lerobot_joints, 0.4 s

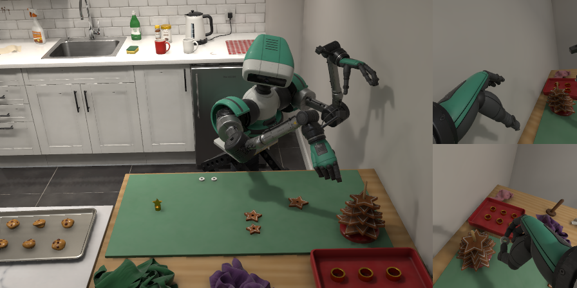R joints 106 41 -49 62 47 -89 62, 713 -365 232, 30 29 -91, 69 -73 -1, 7, tips 17 32 106, 18 63 108, 6 44 66, -10 42 59, -21 41 53. L joints 94 -8 -16 102 10 -108 38, 546 4 391, 51 -38 -77, -84 -6 -53, 96, tips 15 12 123, 21 -106 124, 4 -106 125, -12 -107 122, -28 -104 102. Torso joints 168. Base. Camera 1372 -1542 1093, -63 60 -49, 70 71 -3
{"right_j1.pos": 106.0, "right_j2.pos": 40.6, "right_j3.pos": -49.0, "right_j4.pos": 61.5, "right_j5.pos": 47.4, "right_j6.pos": -89.4, "right_j7.pos": 62.1, "right_grip.pos": 7, "right_thumb_x.pos": 17.1, "right_thumb_y.pos": 31.6, "right_thumb_z.pos": 106.4, "right_index_x.pos": 18.1, "right_index_y.pos": 62.6, "right_index_z.pos": 107.8, "right_middle_x.pos": 6.4, "right_middle_y.pos": 44.4, "right_middle_z.pos": 66.0, "right_ring_x.pos": -9.7, "right_ring_y.pos": 41.9, "right_ring_z.pos": 58.7, "right_little_x.pos": -21.5, "right_little_y.pos": 40.9, "right_little_z.pos": 53.3, "left_j1.pos": 94.3, "left_j2.pos": -8.4, "left_j3.pos": -16.2, "left_j4.pos": 101.7, "left_j5.pos": 9.9, "left_j6.pos": -107.9, "left_j7.pos": 37.6, "left_grip.pos": 100, "left_thumb_x.pos": 15.2, "left_thumb_y.pos": 12.0, "left_thumb_z.pos": 123.1, "left_index_x.pos": 21.1, "left_index_y.pos": -105.7, "left_index_z.pos": 124.2, "left_middle_x.pos": 4.0, "left_middle_y.pos": -106.3, "left_middle_z.pos": 125.3, "left_ring_x.pos": -12.5, "left_ring_y.pos": -106.9, "left_ring_z.pos": 121.5, "left_little_x.pos": -28.1, "left_little_y.pos": -104.4, "left_little_z.pos": 102.2, "t1.pos": 167.7, "forward.pos": 0.0, "left.pos": 0.0, "turn_left.pos": 0.0}

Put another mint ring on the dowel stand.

{"right_j1.pos": 112.2, "right_j2.pos": 25.4, "right_j3.pos": -51.3, "right_j4.pos": 38.4, "right_j5.pos": 43.1, "right_j6.pos": -81.0, "right_j7.pos": 57.5, "right_grip.pos": 0, "right_thumb_x.pos": 18.1, "right_thumb_y.pos": 35.7, "right_thumb_z.pos": 104.2, "right_index_x.pos": 18.8, "right_index_y.pos": 58.7, "right_index_z.pos": 106.4, "right_middle_x.pos": 6.4, "right_middle_y.pos": 44.4, "right_middle_z.pos": 64.7, "right_ring_x.pos": -9.7, "right_ring_y.pos": 41.9, "right_ring_z.pos": 57.7, "right_little_x.pos": -21.2, "right_little_y.pos": 41.1, "right_little_z.pos": 52.3, "left_j1.pos": 94.3, "left_j2.pos": -8.5, "left_j3.pos": -16.3, "left_j4.pos": 101.6, "left_j5.pos": 9.8, "left_j6.pos": -107.9, "left_j7.pos": 37.6, "left_grip.pos": 100, "left_thumb_x.pos": 15.1, "left_thumb_y.pos": 12.0, "left_thumb_z.pos": 123.1, "left_index_x.pos": 21.1, "left_index_y.pos": -105.7, "left_index_z.pos": 124.2, "left_middle_x.pos": 4.0, "left_middle_y.pos": -106.2, "left_middle_z.pos": 125.3, "left_ring_x.pos": -12.5, "left_ring_y.pos": -106.9, "left_ring_z.pos": 121.5, "left_little_x.pos": -28.1, "left_little_y.pos": -104.4, "left_little_z.pos": 102.2, "t1.pos": 167.7, "forward.pos": 0.0, "left.pos": 0.0, "turn_left.pos": 0.0}
